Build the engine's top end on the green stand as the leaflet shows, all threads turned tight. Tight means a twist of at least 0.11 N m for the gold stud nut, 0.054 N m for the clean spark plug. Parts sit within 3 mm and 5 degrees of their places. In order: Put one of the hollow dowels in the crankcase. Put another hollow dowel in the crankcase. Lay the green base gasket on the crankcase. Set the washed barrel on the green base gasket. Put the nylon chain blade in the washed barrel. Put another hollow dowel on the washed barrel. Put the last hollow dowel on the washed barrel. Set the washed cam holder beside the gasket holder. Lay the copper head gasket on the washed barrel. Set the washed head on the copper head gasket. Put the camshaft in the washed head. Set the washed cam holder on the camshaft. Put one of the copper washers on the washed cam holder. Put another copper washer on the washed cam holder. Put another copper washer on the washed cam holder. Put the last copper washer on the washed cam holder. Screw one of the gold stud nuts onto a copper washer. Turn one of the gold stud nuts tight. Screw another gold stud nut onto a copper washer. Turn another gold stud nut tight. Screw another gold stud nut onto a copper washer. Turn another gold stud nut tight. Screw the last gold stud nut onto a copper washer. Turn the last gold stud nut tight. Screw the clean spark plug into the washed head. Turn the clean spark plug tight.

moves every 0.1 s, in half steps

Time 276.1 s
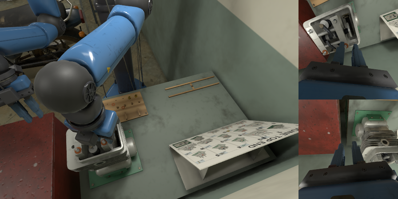C557 R405610301522591464586500552023e397587396 L468600282500600503598501479023e487550357

L561518562506512500500
L561540572506512500500
L552556573507512499500
L538568572507510499500
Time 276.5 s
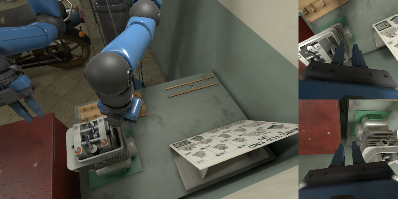C557 R405610301522591464586500552023e397587396 L480607297500600508595502470023e494565369

L526576569504510500500
L517580565503510499500
L510582565501510498500
L500584563500510500500
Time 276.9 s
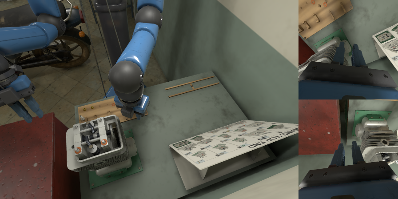C557 R405610301522591464586500552023e397587396 L484623310501600510593502464023e497577384

L492586562499510502500
L484584560497512501500
L478582560496512500500
L471580561496512500500
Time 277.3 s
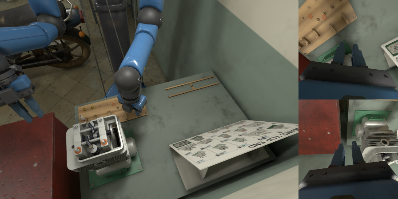C557 R405610301522591464586500552023e397587396 L481644326502600508589502455023e498584399

L463576560495514502500
L456572560495516502500
L454568561493518501500
L449562561492518503500
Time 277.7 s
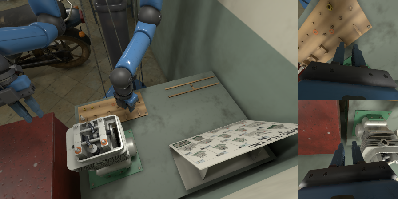C557 R405610301522591464586500552023e397587396 L472661339502600503583500444023e498587411

L450556560494518504500
L462540545497514503500
L475524529499508502500
L488510514499504502500
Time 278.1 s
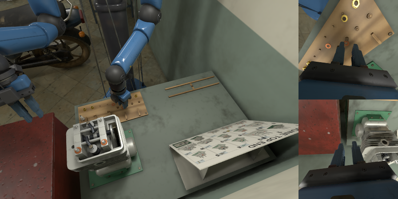C557 R405610301522591464586500552023e397587396 L464669349501600500577500436023e498588417

hold
hold
hold
L500508500
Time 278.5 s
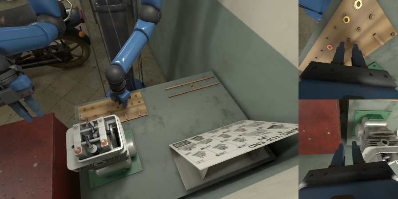C557 R405610301522591464586500552023e397587396 L463670350500600500576500435023e498588417

L500518500
L500520500
L502520501
L502518501
